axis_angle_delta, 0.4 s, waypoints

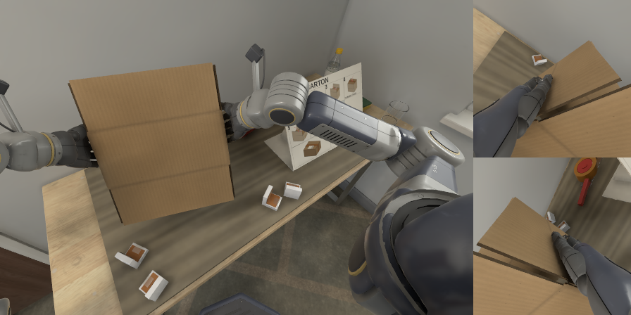R 508 -80 337, 35 88 -32, 57 -47 -68, 29, tips 56 104 74, 27 143 97, 4 153 102, -18 144 99, -40 123 85. L 523 97 339, 20 -93 -31, -64 -36 68, 30, tips 55 -104 74, 26 -144 96, 4 -154 101, -18 -146 97, -40 -123 85. Base. Head -20 50. Camera 106 -27 679, 60 -22 -77, -34 -94 0

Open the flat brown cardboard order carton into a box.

right position: -0.3 5.6 -1.1; rotation: 0.00 -0.99 0.10 16.1; gripper: 2.6; thumb: 0.0 0.0 0.0; index: 0.1 -0.2 0.1; middle: 0.0 -0.4 0.4; ring: 0.1 0.0 -0.2; little: 0.0 0.0 -0.1
left position: -0.7 4.8 -1.3; rotation: -0.13 -0.99 -0.04 16.0; gripper: 1.5; index: 0.0 0.3 0.4; middle: -0.1 0.6 0.7; ring: 0.0 0.2 0.2; little: 0.0 0.0 0.1
head: -0.1 0.0
